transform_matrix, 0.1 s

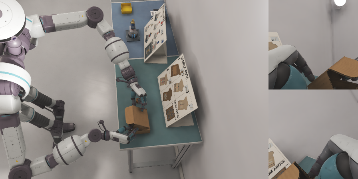R 722 -369 92, 79 53 -31, 58 -81 12, 2, tips 21 38 155, 25 66 155, 9 55 83. L 760 -226 102, -7 -69 -72, -69 55 -47, 23, tips 21 -28 153, 22 -88 155, 9 -54 93. Base. Camera 659 -893 1393, 6 53 -84, 100 -10 0
right matrix: 0.189 0.581 0.792 0.722 0.275 -0.805 0.525 -0.369 0.943 0.119 -0.312 0.092; gripper: 0.002; thumb: 0.021 0.038 0.155; index: 0.025 0.066 0.155; middle: 0.009 0.055 0.083
left matrix: -0.719 -0.691 -0.068 0.760 -0.466 0.553 -0.691 -0.226 0.515 -0.465 -0.720 0.102; gripper: 0.023; thumb: 0.021 -0.028 0.153; index: 0.022 -0.088 0.155; middle: 0.009 -0.054 0.093
base: 0.000 0.000 0.000

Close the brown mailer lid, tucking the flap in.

right matrix: 0.186 0.588 0.787 0.720 0.277 -0.800 0.532 -0.369 0.943 0.119 -0.312 0.092; gripper: 0.003; thumb: 0.021 0.036 0.154; index: 0.024 0.071 0.156; middle: 0.009 0.055 0.082
left matrix: -0.718 -0.692 -0.068 0.759 -0.467 0.553 -0.690 -0.227 0.515 -0.464 -0.721 0.099; middle: 0.008 -0.054 0.092
